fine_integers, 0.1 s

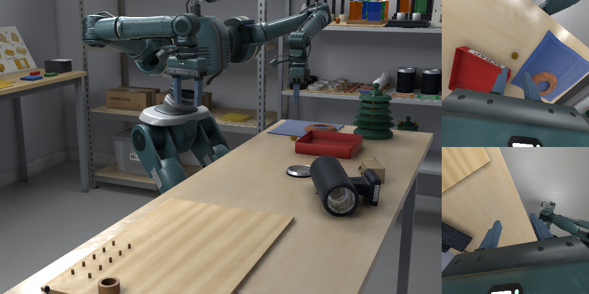R 444 -408 989, 0 0 -100, -99 -17 0, 61. L 367 172 899, -1 -1 -100, -62 79 0, 32. Base. Camera 1691 -1503 1311, -69 67 -27, 70 71 -1
44353,-40844,98857,23957,-20269,23,6067,36710,17247,89937,10182,-29589,45,3162,0,0,0

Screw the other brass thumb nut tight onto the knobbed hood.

44352,-40848,98865,23957,-20270,17,6066,36533,16954,85438,16251,-26787,205,3162,0,-13,0
